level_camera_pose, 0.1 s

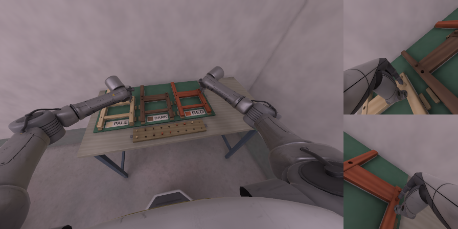R 237 577 731, 0 100 0, -9 0 100, 10, tips 16 32 134, 16 69 135, 7 47 80, -11 43 71. L -305 576 633, 0 100 0, 10 0 -100, 9, tips 16 -33 134, 16 -69 136, 7 -47 80, -11 -44 71. Base. Camera 638, 0 77 64, 100 0 0
R559644433500600500491500600010t500500500i500500500m500500500r500500500 L424644408500600500510500400009t500500500i500500500m500500500r500500500 B500500500

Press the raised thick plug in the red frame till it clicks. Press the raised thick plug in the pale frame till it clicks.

R559645433500600500491500600010 Li500500499
